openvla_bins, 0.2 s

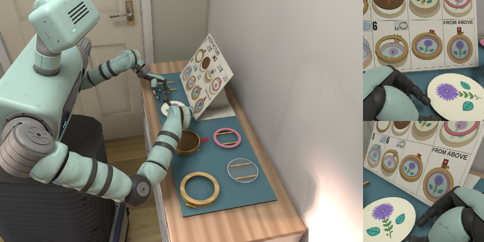R -8 -23 1266, -44 15 89, 85 -27 46, 9, tips 13 24 105, 13 55 105, 5 37 63. L -80 -102 1354, 21 98 1, -90 19 -38, 10, tips 13 -23 104, 13 -55 105, 6 -37 63. Base. Camera 884, 1 -73 -68

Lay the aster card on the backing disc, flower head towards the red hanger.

127 134 136 128 128 128 30 128 128 128 128 128 128 128 128 128 128 134 135 128 128 128 33 128 128 128 128 128 128 128 128 128 128 128 128
